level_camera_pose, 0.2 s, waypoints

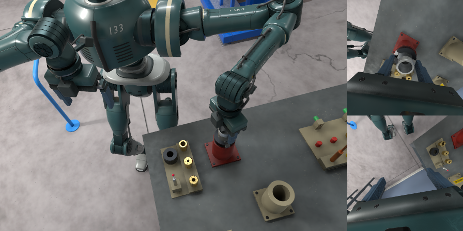R -272 511 400, 0 100 0, 99 0 -14, 110. L 92 668 380, 0 100 0, 46 0 -89, 55. Base. Camera 810, -8 83 56, 100 9 0
R432628350500600500599500486110 L523667345500600500546500411055 B500500500

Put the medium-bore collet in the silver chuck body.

L523661345
